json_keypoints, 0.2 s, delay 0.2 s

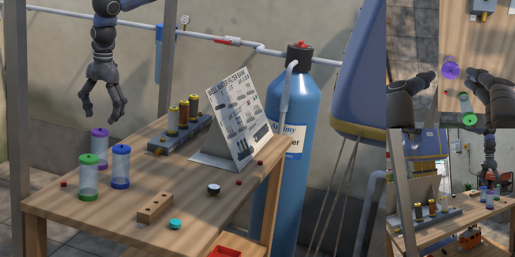R 906 -36 185, 0 0 -100, -100 -1 0, 67, tips 0 -46 177, 15 43 178, -15 44 178. Base. Camera -22 1427 798, 36 -87 -35, -91 -41 8
{"arm": {"points": [906.6, -36.4, 305.3, 949.6, -35.7, 185.1, 862.9, -36.5, 185.4], "thumb": [0.0, -45.9, 176.5], "index": [15.2, 43.1, 177.9], "middle": [-15.2, 43.5, 177.9]}, "base": [0.0, 0.0, 0.000]}

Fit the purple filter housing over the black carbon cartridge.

{"arm": {"points": [907.3, -32.7, 292.1, 951.5, -31.6, 172.3, 864.1, -32.4, 172.0], "thumb": [0.0, -45.0, 176.8], "index": [15.2, 43.7, 177.7], "middle": [-15.2, 44.3, 177.7]}}
